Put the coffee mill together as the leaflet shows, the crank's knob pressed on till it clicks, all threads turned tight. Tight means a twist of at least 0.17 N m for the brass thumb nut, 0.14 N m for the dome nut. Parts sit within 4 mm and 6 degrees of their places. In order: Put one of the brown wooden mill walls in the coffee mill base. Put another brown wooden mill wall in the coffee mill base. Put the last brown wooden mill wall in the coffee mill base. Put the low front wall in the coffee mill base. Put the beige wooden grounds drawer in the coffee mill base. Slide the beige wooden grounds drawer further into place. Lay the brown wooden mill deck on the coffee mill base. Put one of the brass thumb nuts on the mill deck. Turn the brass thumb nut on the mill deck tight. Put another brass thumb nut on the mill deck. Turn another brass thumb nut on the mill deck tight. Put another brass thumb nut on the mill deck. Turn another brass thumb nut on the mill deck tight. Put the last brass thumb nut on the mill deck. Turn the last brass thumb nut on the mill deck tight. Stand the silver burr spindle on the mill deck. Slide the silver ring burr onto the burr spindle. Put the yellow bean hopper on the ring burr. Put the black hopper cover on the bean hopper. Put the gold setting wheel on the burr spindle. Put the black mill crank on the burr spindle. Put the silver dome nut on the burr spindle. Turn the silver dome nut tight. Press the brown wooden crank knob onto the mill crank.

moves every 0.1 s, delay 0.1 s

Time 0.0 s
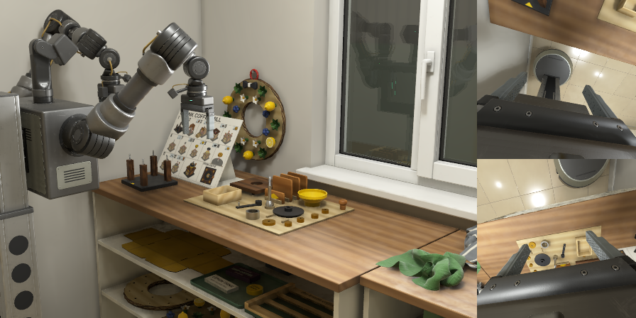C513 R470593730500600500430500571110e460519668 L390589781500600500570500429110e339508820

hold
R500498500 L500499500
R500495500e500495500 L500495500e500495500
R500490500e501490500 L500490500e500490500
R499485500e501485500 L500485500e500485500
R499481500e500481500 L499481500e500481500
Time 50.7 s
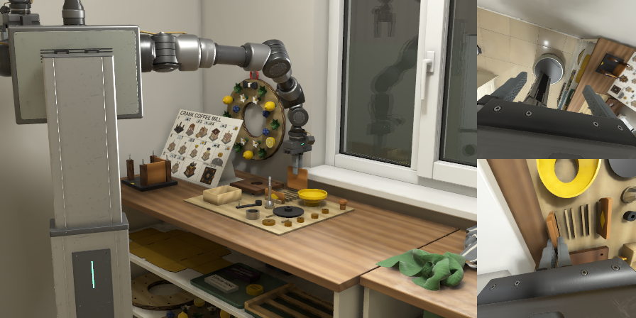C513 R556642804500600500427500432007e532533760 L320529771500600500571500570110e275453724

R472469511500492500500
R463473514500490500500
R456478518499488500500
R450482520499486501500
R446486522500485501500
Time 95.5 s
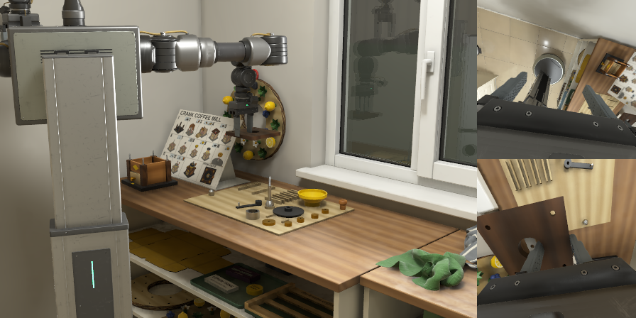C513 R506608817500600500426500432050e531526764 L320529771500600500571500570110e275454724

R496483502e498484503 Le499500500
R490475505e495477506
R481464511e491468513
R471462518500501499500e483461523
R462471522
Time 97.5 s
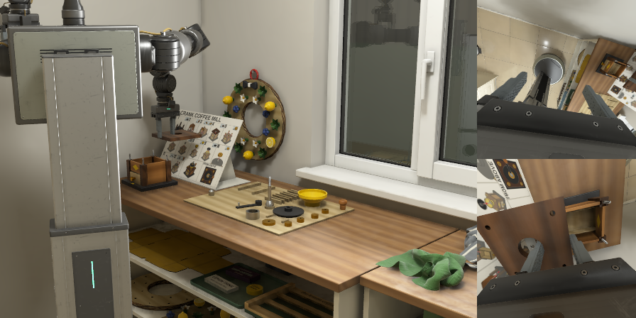C513 R425622860500600499422499437050e457524817 L320529771500600500571500570110e275453724

R498511503
R501506501
hold
hold
hold
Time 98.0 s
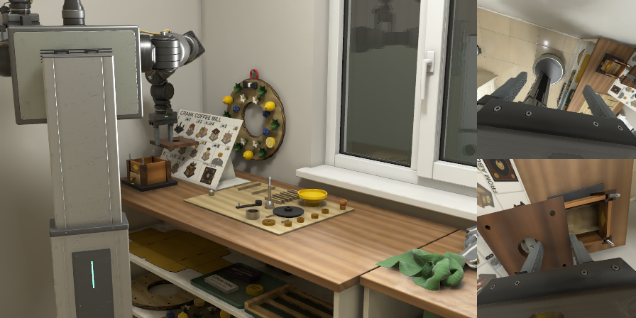C513 R424627861500600500422500437050e455527817 L320529770500600500571500570110e275453724

hold
R496499497
R491500493
R483501486
R476502481
R470503477500499500500
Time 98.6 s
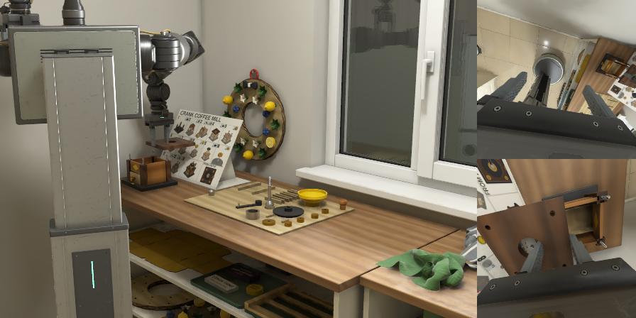C513 R417628856500600500422500437050e454527817 L320529770500600500571500571110e275453724

R468504475
R468504475500499500500
R470504476
R477506482
R483508487500499500500
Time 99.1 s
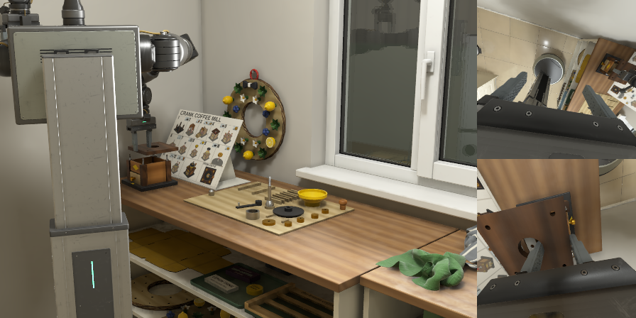C513 R402631844500600500423500436050e448530818 L320529770500600500571500571110e275453724

R491509493
R497509497
R500506500
R500504500
hold
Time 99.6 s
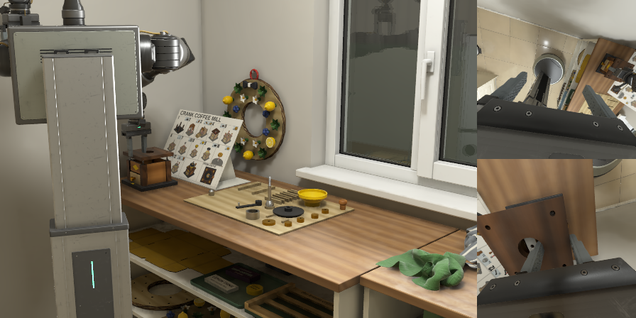C513 R399635842500600500424499435050e446534818 L320529770500600500571500570110e275453724

hold
hold
R500501500
R501504500
R501508499
R500510500
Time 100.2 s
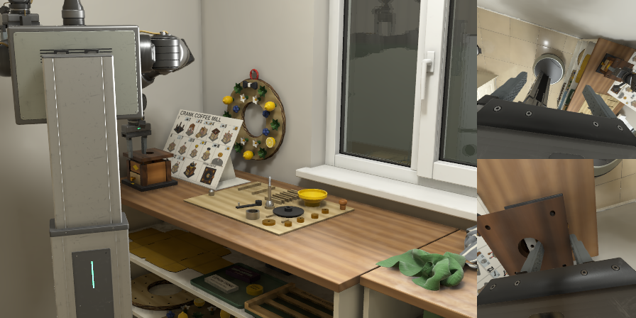C513 R399636842500600500424500435050e445535817 L320529770500600500571500570110e275453724

R500509499
R500505499
hold
hold
hold
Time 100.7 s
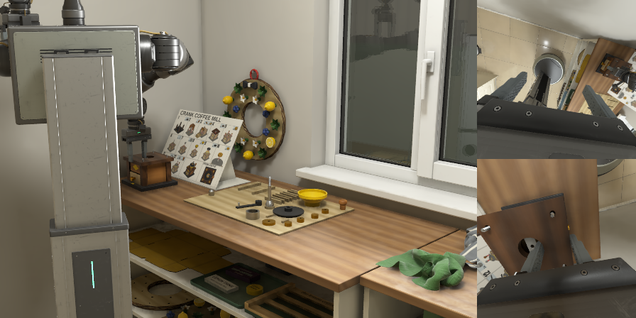C513 R399640842500600500424500435050e445537817 L320529770500600500571500571110e275453724

R500500500500500500513
hold
hold
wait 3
R500496500
R501491499
